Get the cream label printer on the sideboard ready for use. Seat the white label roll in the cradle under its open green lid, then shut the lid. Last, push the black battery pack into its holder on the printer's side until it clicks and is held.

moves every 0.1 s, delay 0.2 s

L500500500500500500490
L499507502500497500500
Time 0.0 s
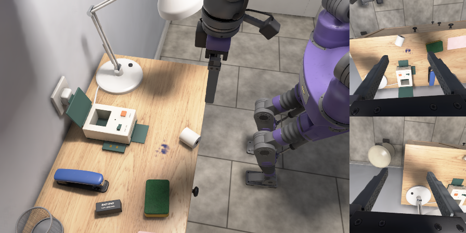C554 R522629454500600500482500402080e619572489 L515616360500600500483500402080e607571402

L497518506500492501500
L496527509499487502500
L495532510499484502500
L495534511499483503500
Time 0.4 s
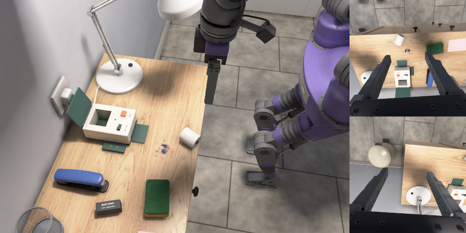C554 R522629454500600500482500402080e619572489 L514621362499600500491500400070e608571403

L495534511499483503500
L495534510499484502500
L495534509499484502500
L495534509499483503500
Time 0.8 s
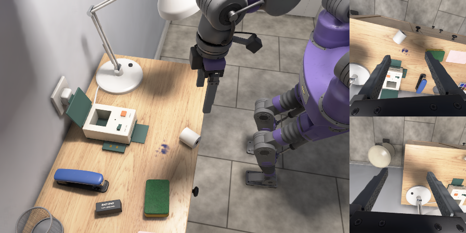C554 R522629454500600500482500402080e619572489 L512636367495600497517498401070e612570405

L496534508499483503500
L496535508500483502500
L496536507500483502500
L496537507499484502500
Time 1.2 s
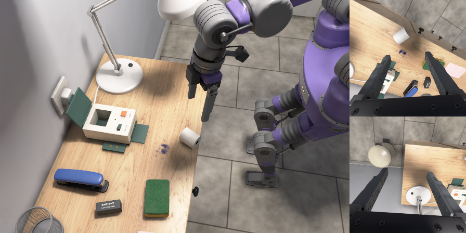C554 R522629454500600500482500402080e619572489 L510652370493600494542498409070e612570406

L497538506499484503500
L497538506499483503500
L498537505499483502500
L498532503499485502500
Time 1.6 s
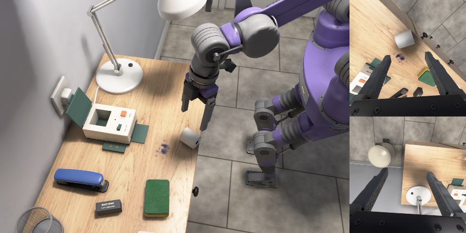C554 R522629454500600500482500402080e619572489 L509669373491599491564499423070e608571405

L499525502500489502500
L500516501500493501500
hold
hold
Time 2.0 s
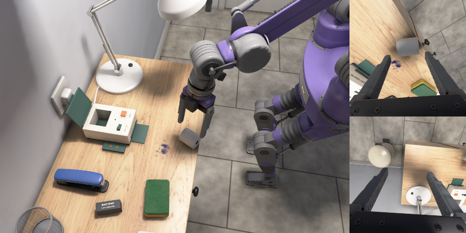C554 R522629454500600500482500402080e619572489 L508682375490599488578500437070e603573404

L500501500
L500510500
L500517499
L500517499
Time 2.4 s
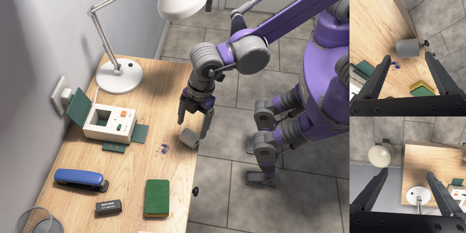C554 R522629454500600500482500402080e619572489 L508683375490599488579500438070e602573404

L499512500
L500506500
hold
hold
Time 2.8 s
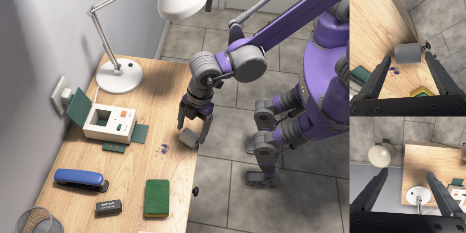C554 R522629454500600500482500402080e619572489 L508690375490599488579500438070e598575403

L500500500500500500475
hold
hold
L500501500
hold
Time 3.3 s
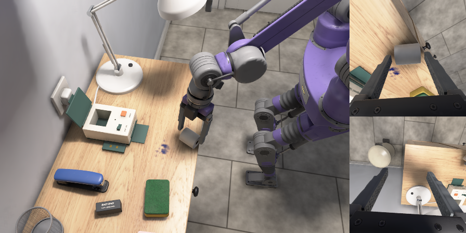C554 R522629454500600500482500402080e619572489 L508690374490599488579500438060e598575403

hold
L500501500500500500491
hold
hold
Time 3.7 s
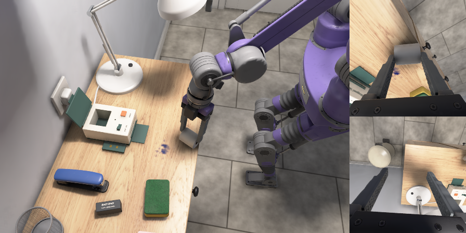C554 R522629454500600500482500402080e619572489 L508690375490599488579500438051e598575403

L490487502500504500500
L479474503500510501500
L470467504499514502500
L466466505499515502500
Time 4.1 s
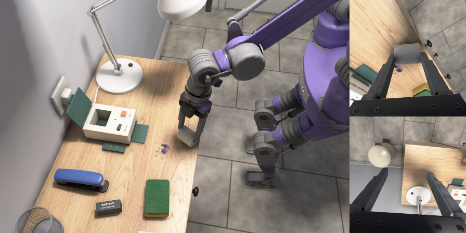C554 R522629454500600500482500402080e619573489 L505686375490599488576500435051e598575403

L463470506499516502500
L462477506499517502500
L464484506500517502500
L467490505500517503500
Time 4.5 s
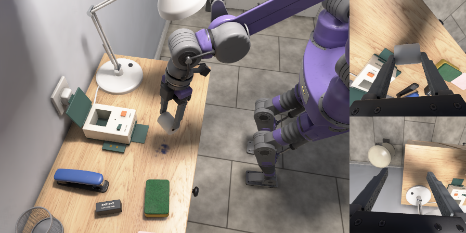C554 R522629454500600500482500402080e619572489 L490672377484598490558501419051e596576403

L467494505499518503500
L466496506499518502500
L465498506499517502500
L464500506499517503500
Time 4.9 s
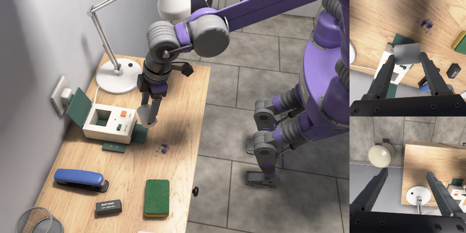C554 R522629454500600500482500402080e619572489 L475668380479598494534502406051e588580402

L464500506499517503500
L464500506500517502500
L462502506500517502500
L461504506499516502500
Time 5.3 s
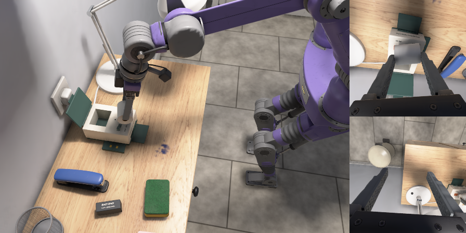C554 R522629454500600500482500402080e619572489 L459668383475597499508501400051e577588400

L465506505499513502500
L471506504500510502500
L484503503500505502500
L495501501
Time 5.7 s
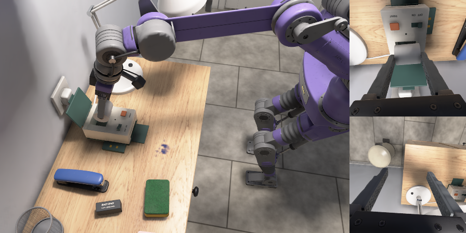C554 R522629454500600500482500402080e619572489 L443670385474596504486500401051e563603398

hold
L501500500500500500500
L500501500
L500507501
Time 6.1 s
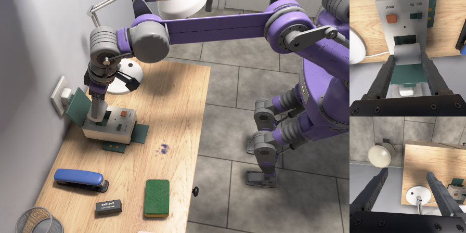C554 R522629454500600500482500402080e619572489 L440670386473596505483500401051e560608398

L500513502
L500516501500501500500
L500517500
L500516500
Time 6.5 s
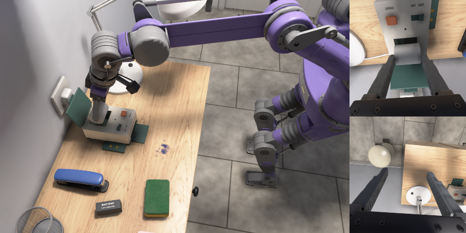C554 R522629454500600500482500402080e619572489 L440674386473596505483500402051e560607398

L500514500
L500510500
L500506500500500500515
hold
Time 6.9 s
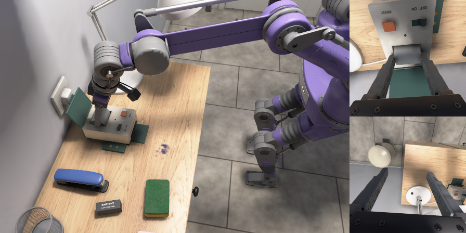C554 R522629454500600500482500402080e619572489 L440681386473596505482500402051e559608398

hold
L501500500
hold
L500500500
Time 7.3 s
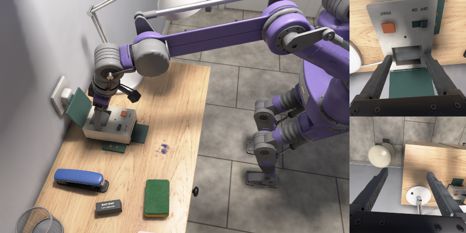C554 R522629454500600500482500402080e619572489 L440682386473596505482500402066e559609398

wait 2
L495490501501500505500
L489478502502500511500
L485471502502500514500
L483469503503500516500
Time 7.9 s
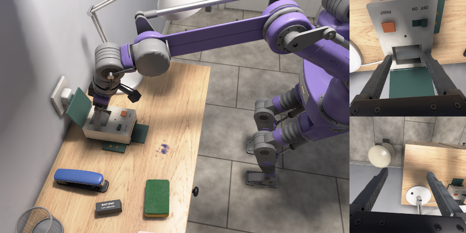C554 R522629454500600500482500402080e619572489 L439681386470595506482500402066e560607398

L482470503503500517500
L481473503503500516500
L477478504502500511500
L473485505501500506500
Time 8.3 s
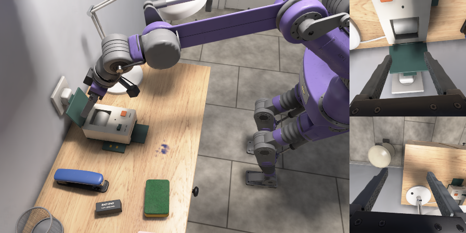C554 R522629454500600500482500402080e619572489 L432668388449585509482500402066e565599398

L472496505
L474506504
L483514503
L494517502
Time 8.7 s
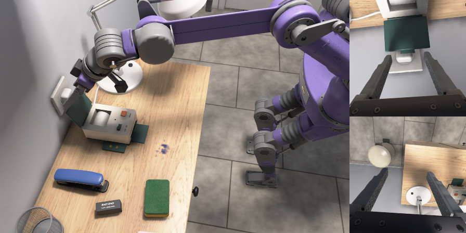C554 R522629454500600500482500402080e619572489 L421661389440579511482500402066e561606398

L506508500
L516498497
L523495495
L526498495
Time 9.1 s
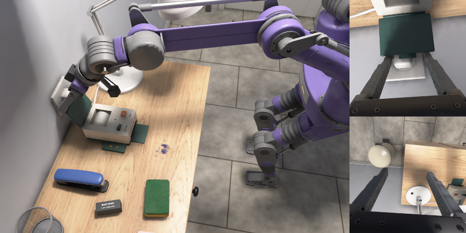C554 R522629454500600500482500402080e619572489 L417666390440579511482500402066e558611398

L529503495499500495500
L531509494498500490500
L529514494497500485500
L525518495497500482500
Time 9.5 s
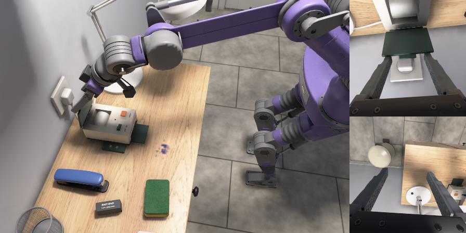C554 R522629454500600500482500402080e619572489 L430666388443582510482500402066e568597398

L519522497497500481500
L515524498497500482500
L509521498498500488500
L505515499
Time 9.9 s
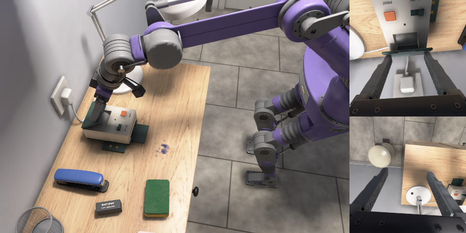C554 R522629454500600500482500402080e619572489 L440673386463593507482500402066e565601398

L503509500
L501505500
L500504500
L500504500
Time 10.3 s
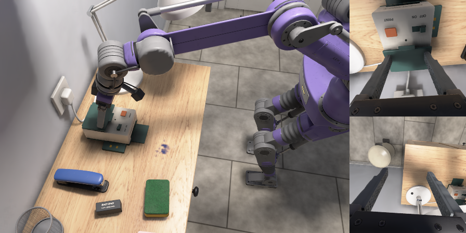C554 R522629454500600500482500402080e619572489 L443680386473596505482500402066e561605398

hold
hold
R500501500 L499500500
Re501494501 L499496500e499494501
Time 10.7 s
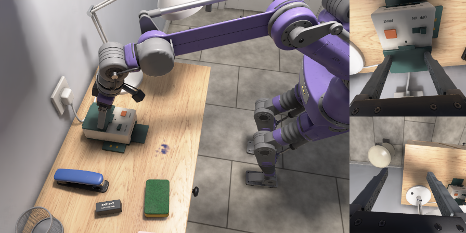C554 R522629454500600500482500402080e619572489 L443681386473596505482500402066e561605398

R500501500e501488501 L499490501e499486501
Re501482502 L498485501e499478501
Re501480502 L498484500e498475501
Re500478502 L499483500500500501500e498471501
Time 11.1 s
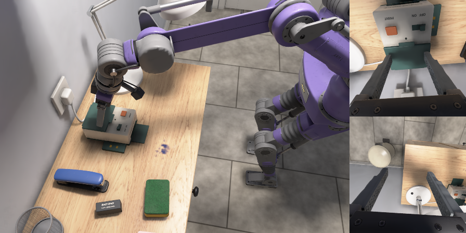C554 R522629454500600500482500402080e619570489 L442678386473596505482500402066e561602398

Re499479501 L500484500e498471501
Re498480501 L500485500e497473501
R500499500e498483501 L501488500e496478501
Re498488501 L502494499500500499500e497484501
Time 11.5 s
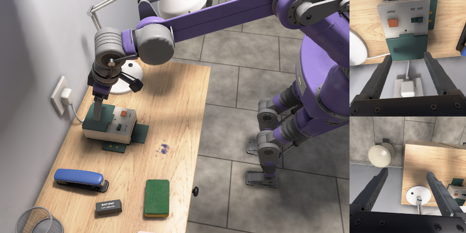C554 R522629454500600500482500402080e620561490 L442670386472596505482500402066e560590398

L503499499e498492500
L503500499
hold
hold
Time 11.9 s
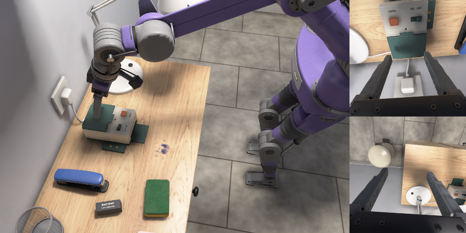C554 R522629454500600500482500402080e619555490 L442668386472596505482500402066e559582399

hold
L499500499499501499514
L501501491498505498500
L503502481497510498500
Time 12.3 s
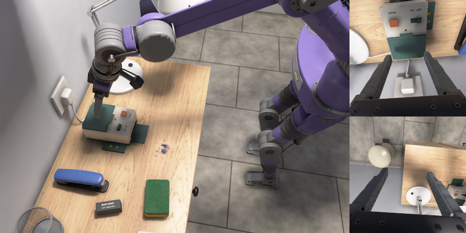C554 R522629454500600500482500402080e619555490 L443668385473596505482500402066e559583399

L504503473496513497500
L504504470495516496500
L504504469495517496500
L504504469495516496500
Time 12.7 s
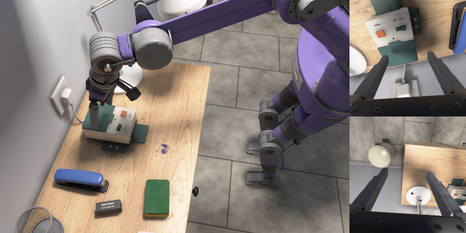C554 R522629454500600500482500402080e619555490 L444669376478597504466496406080e558585396

L505505468495516496500
L505505469495517496500
L504505469495517497500
L504505470495516496500
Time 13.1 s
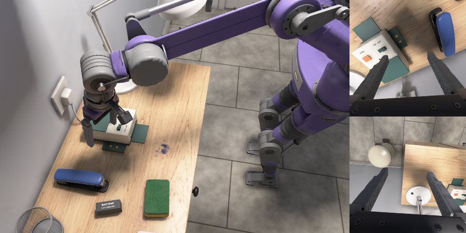C554 R522629454500600500482500402080e619555490 L446671362484599502443492418080e555591390

L504506470495516496500
L504507470495517496500
L505508470494516496500
L504509470494516497500
